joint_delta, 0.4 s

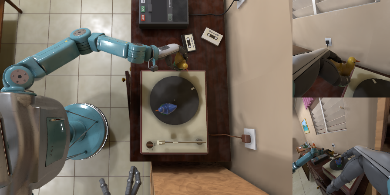R joints 68 37 -14 119 -91 81 -123, 459 -108 338, -17 79 -59, 93 33 17, 96, tips 15 -12 123, 21 106 124, 4 106 125. L joints 64 42 -35 89 26 -62 87, 722 321 169, 59 -40 -70, -69 -71 -17, 40, tips 15 -17 124, 21 -72 125, 4 -71 125. Torso joints 239. Camera 558 76 1015, 1 11 -99, 100 -3 0

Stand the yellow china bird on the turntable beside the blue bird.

R497500501501500499499500 L541377442487377414590485t502481497i499511498m500507498 T501
